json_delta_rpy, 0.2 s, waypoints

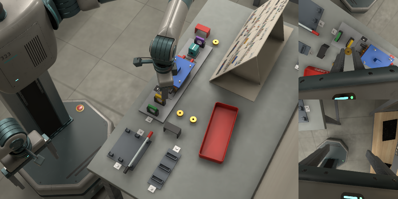R 437 -221 1024, 0 0 -100, 0 -100 0, 128. L 517 285 976, -1 0 -100, -79 61 1, 24. Base. Camera 1054 -260 2198, -39 34 -86, 72 69 -5

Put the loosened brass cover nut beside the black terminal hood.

{"right": {"position": {"x": -0.3, "y": 0.0, "z": -0.1}, "rotation": {"roll": 0.1, "pitch": 0.0, "yaw": 0.0}}, "left": {"position": {"x": 44.8, "y": -51.9, "z": 0.0}, "rotation": {"roll": 0.1, "pitch": -0.6, "yaw": -36.5}, "grip": 0.10}, "base": {"forward": -0.1, "left": 0.1, "turn_left": 0.0}}
